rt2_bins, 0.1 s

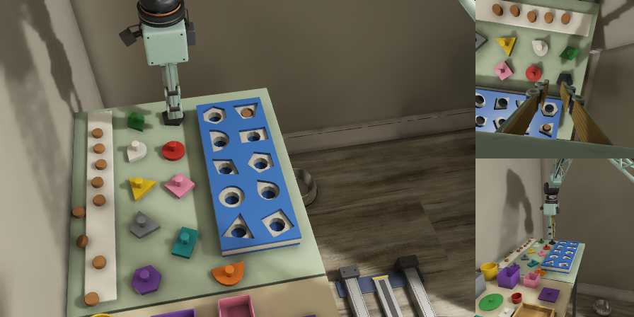R 643 -657 866, 1 1 -100, -1 -100 -1, 34. Camera 639 133 1644, -11 -61 -79, -98 19 0

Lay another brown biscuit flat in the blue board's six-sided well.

0 146 127 127 128 126 128 206
